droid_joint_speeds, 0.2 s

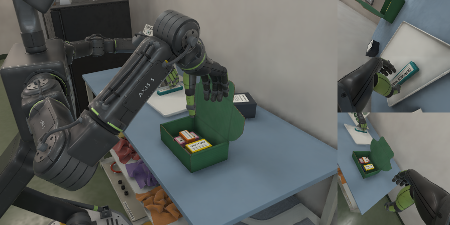R joints 101 83 -60 95 110 -92 -21, 398 -422 1123, 7 0 -100, 77 63 5, 67, tips 15 5 125, 21 88 125, 4 88 125, -12 88 122, -28 90 109. L joints 71 57 -78 54 122 -64 -99, 576 417 809, 29 7 -95, -22 98 0, 40, tips 15 -21 124, 21 -74 125, 4 -78 125, -13 -78 122, -27 -81 109. Torso joints 344. Base. Camera 147 -986 1437, 25 84 -48, 95 -31 -3

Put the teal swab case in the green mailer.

[0.00, 0.00, 0.00, 0.00, 0.00, 0.00, 0.00, 0.30, 0.000, 0.000, 0.000, 0.000, 0.000, 0.000, 0.000, 0.000, 0.000, 0.000, 0.000, 0.000, 0.000, 0.000, 0.000, -0.11, -0.04, 0.02, -0.03, 0.01, 0.08, -0.06, 0.51, -0.002, 0.032, 0.005, -0.001, -0.015, 0.002, 0.000, 0.000, 0.000, 0.000, 0.000, 0.000, 0.000, 0.000, 0.000, 0.000, 0.000, 0.000, 0.00]
